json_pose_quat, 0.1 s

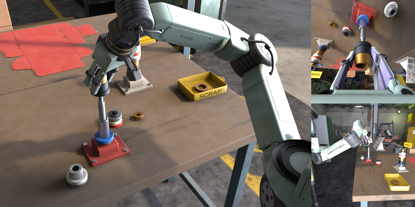R 739 39 253, 53 -5 -85, 10 100 0, 42. Camera 214 524 687, 47 -66 -58, -80 -60 2
{"arm": {"position": [0.739, 0.039, 0.253], "rotation": [0.275, 0.048, 0.960, -0.015], "gripper": 0.042}}

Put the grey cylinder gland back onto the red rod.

{"arm": {"position": [0.739, 0.039, 0.243], "rotation": [0.276, 0.048, 0.960, -0.014], "gripper": 0.034}}
